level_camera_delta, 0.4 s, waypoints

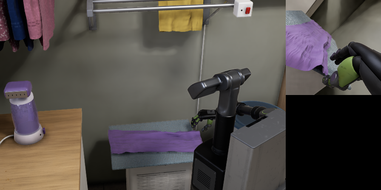R 292 1092 1556, -41 91 4, -91 -41 8, 44, tips 16 20 113, 26 80 114, 7 80 114, -12 46 63, -26 44 58. Camera 1149, 0 50 87, 100 1 0

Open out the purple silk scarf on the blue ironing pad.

R491524499500500500501t500500500i500500500m500500500r500500500l500500500
